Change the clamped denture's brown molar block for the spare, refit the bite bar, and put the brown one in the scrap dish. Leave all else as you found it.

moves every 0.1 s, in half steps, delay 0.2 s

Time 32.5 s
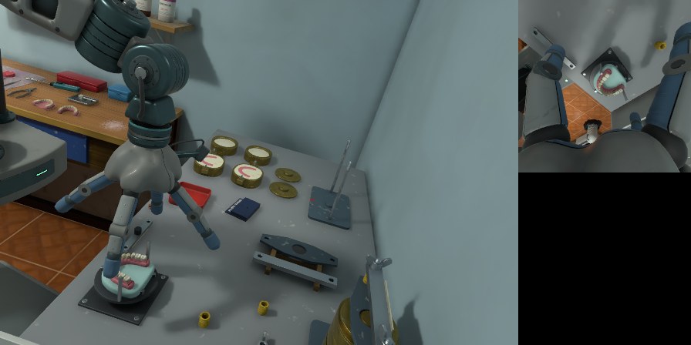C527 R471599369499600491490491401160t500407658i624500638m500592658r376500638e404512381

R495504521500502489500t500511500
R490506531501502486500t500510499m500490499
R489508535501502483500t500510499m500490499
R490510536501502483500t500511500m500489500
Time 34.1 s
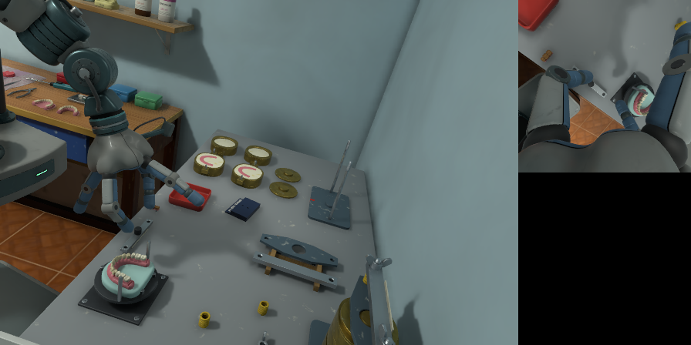C527 R465607395539592491481498402060t500462658i624500638m500542658r376500638e382506386

R498526507t500506500m500487500
R499518501t500506500m500494500
Rm500494500
Rt500505499i499500501m500495498r502500502
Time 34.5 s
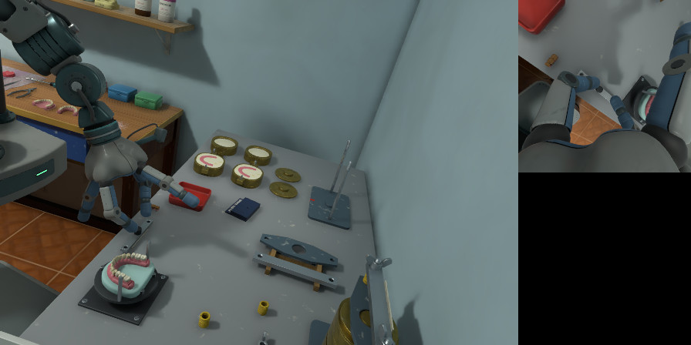C527 R464613398545589490479500402031t500476658i624500638m500526658r376500638e384507388

Rt500501500i501500500m500499500r500500501
Rm500499500
Rr499500499
hold
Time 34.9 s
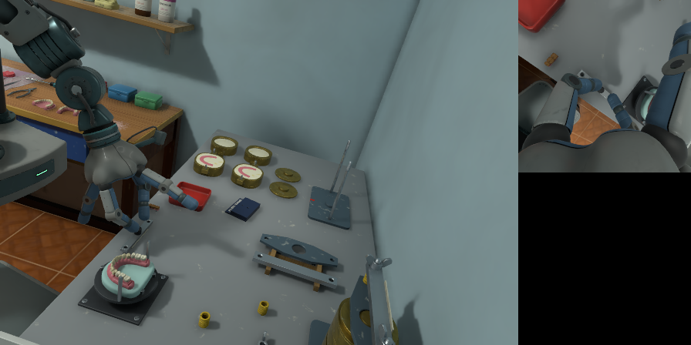C527 R464614398545589491480500402020t500481657i624500638m500520657r377500639e385507388

hold
R500508500
R500516500500502500500
R500522500
R501522501
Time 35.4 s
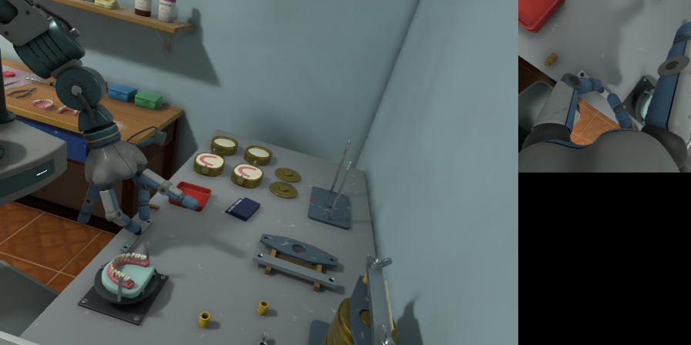C527 R464615398545589491480500402021t500480658i625500637m500520657r376500638e385507389

R500516500
hold
hold
Rt500505500m500495500
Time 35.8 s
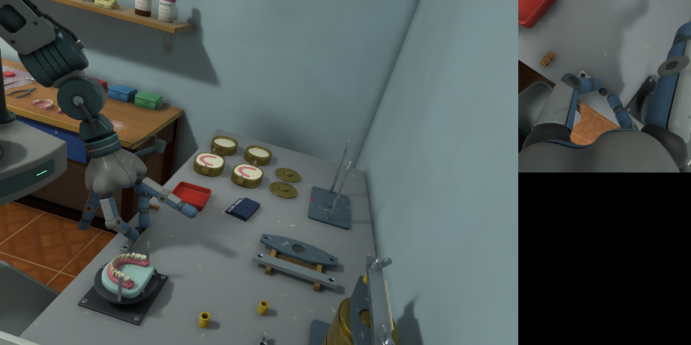C527 R464619398545589490479500402021t500480658i625500638m500520657r376500638e388508390

hold
Rt500506500m500495500
Rt500505500m500495500
Rt500501500m500495500
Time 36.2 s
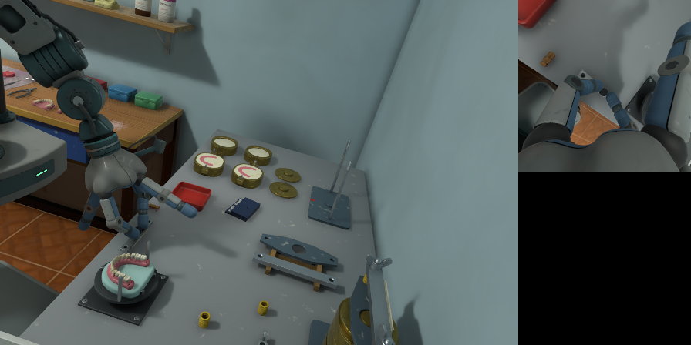C527 R464619398545589490479500402013t500484658i625500638m500516658r376500638e388508390

Rt500503498i499500501m500496498r501500501
Ri497500503m500496497r503500503
Ri495500504r504500504
Ri495500504r504500504
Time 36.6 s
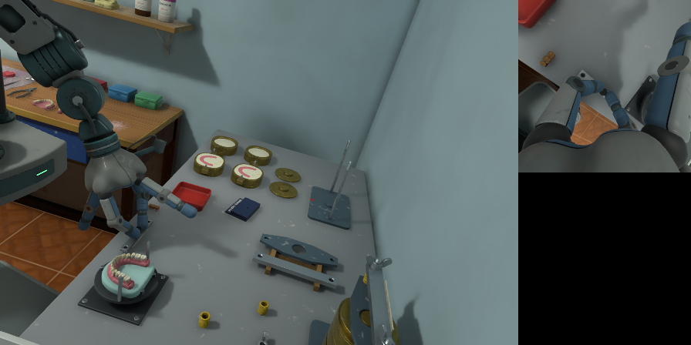C527 R464619398545589490479500402010t500485658i624500638m500514658r376500638e388508390

Ri496500504r503500503
Ri494500505
R500498500
R500486500i498500501r501500501
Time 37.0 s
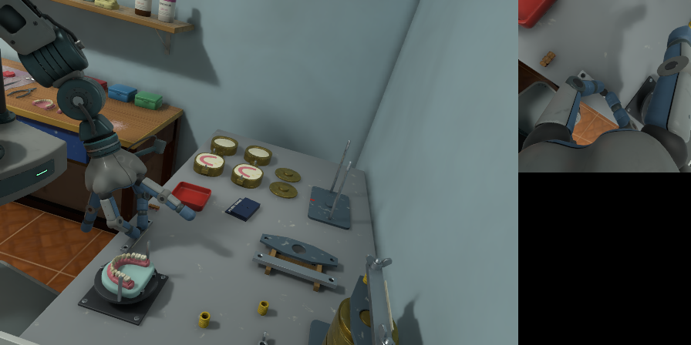C527 R464619398545589490479500402010t500486657i619500643m500515657r381500642e388508390

R500468497
R503442486i499500501
R508422471
R515422445
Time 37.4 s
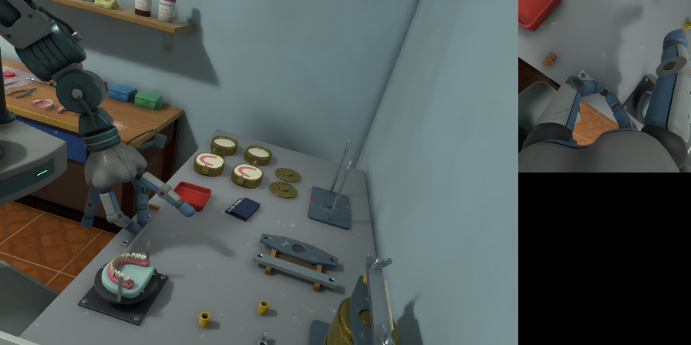C527 R464614398544589490479500402010t500486657i615500645m500515657r382500643e386507389

R519436423i501500499
R522454406500500500500i504500497
R524468402
R524482402500500500500
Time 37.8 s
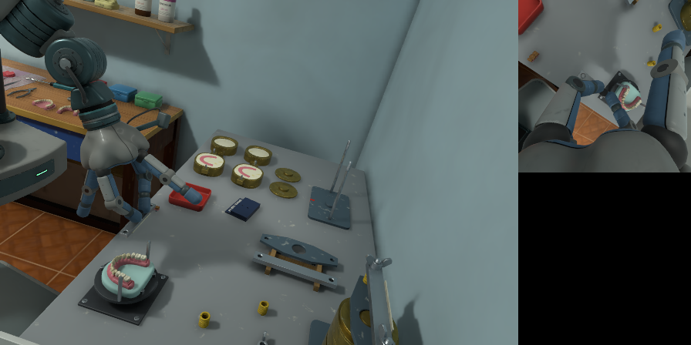C527 R467600387545589490479500402010t500486657i614500646m500515657r382500643e377506384

R520492413
R512508442
R505518473
R503514492
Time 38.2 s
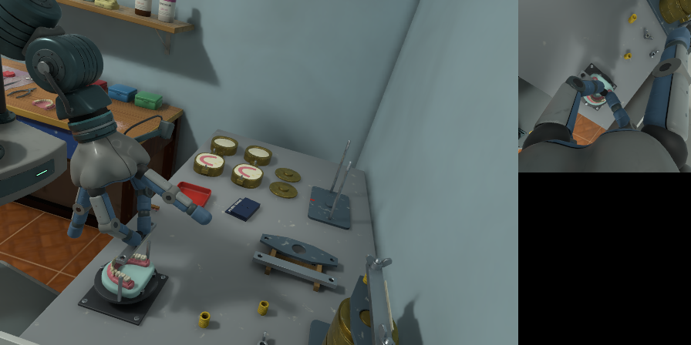C527 R472596367544589491479500402010t500486657i618500644m500515657r382500643e378506380

hold
hold
hold
hold
hold
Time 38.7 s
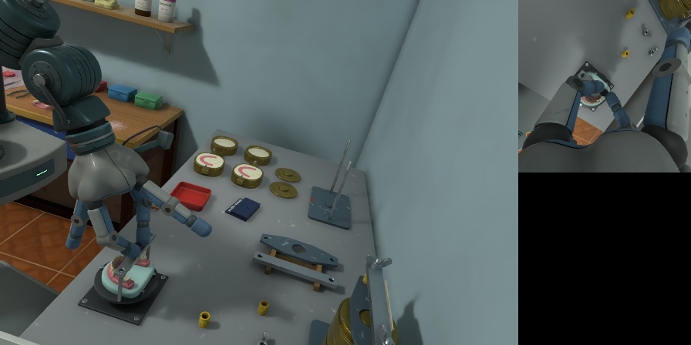C527 R473598363545589491479500402010t500486657i618500644m500515657r382500643e380507379

hold
R500500500500498500500
R500504500
R499508499
R500512500
R500512500
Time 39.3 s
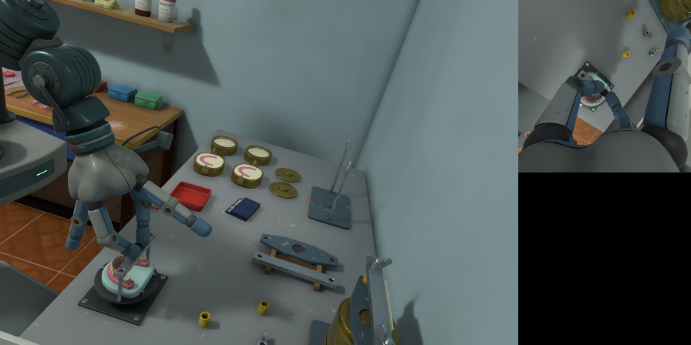C527 R473599363545589491480500402010t500486657i618500644m500515657r382500643e380507379

R500512500
R500512500
R500512500
R500510500
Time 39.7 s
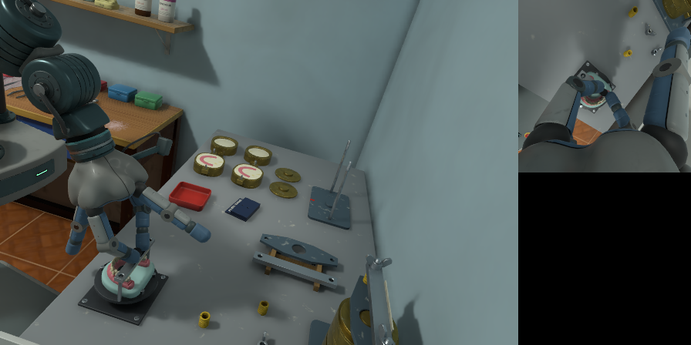C527 R473601363545589491480500402010t500486657i618500644m500515657r382500643e382507379

R499508501
R500506500
R500502500
hold
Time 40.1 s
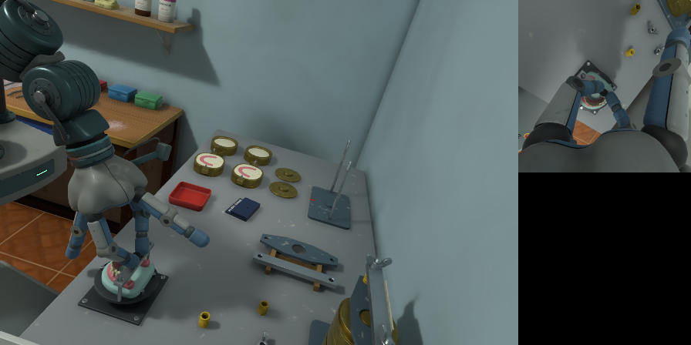C527 R472604363545589491480500402010t500486657i618500644m500515657r382500643e383508379

hold
Rt500502500m500497499
Rt500501500m500499500
Rt500499500m500501500
R500500500t500496500m500503500
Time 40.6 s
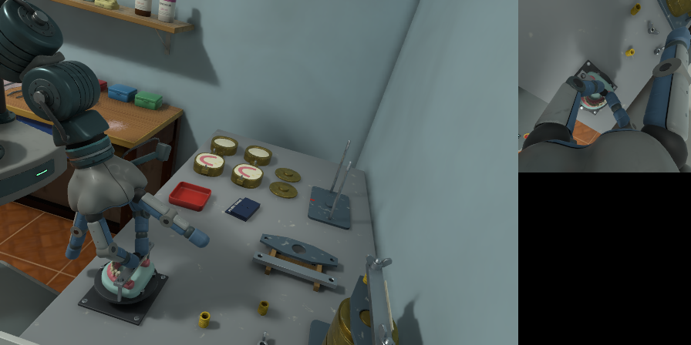C527 R472604363545589491480500402010t500486657i618500644m500515657r382500643e383508379

R500488500t500495500m500505500
R500474503t500500499m500500499
R498462521t500496500i503500498m500504500r497500498
R495462545501500501500i504500496m500503500r496500496
R493482575i505500496r495500496
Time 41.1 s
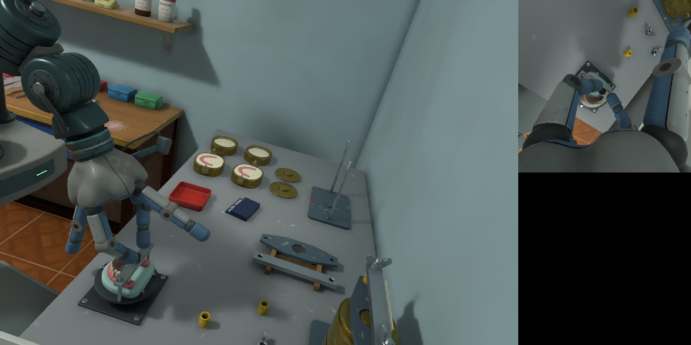C527 R472600364545589491480500402016t500483657i618500644m500518657r382500643e381507379

R491504596500500503500
R489522606i503500498r498500498
R488530604e512504522
R488534601r499500499
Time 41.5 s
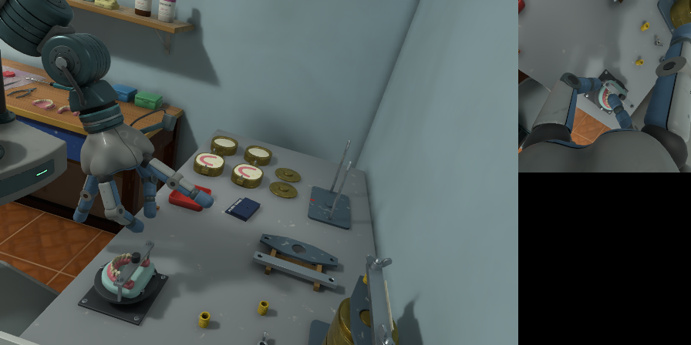C527 R471597378544589491480500402023t500479658i622500640m500521657r378500640e378506382

R486534603501500501500
R490536604
R488536601500500503500
R488536596
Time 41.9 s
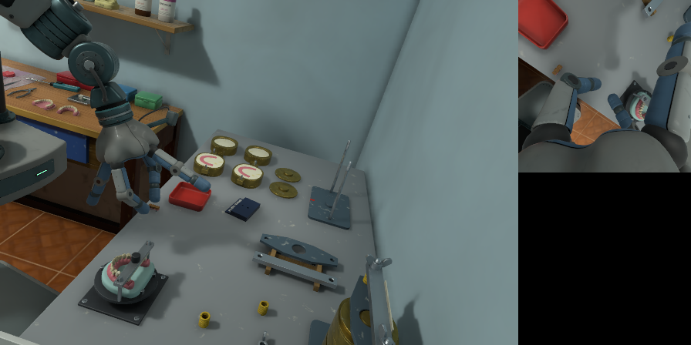C527 R467605403543590491479500402023t500479658i624500639m500521657r376500639e382506387

R491540585
R494538555
R496530525
R498516507
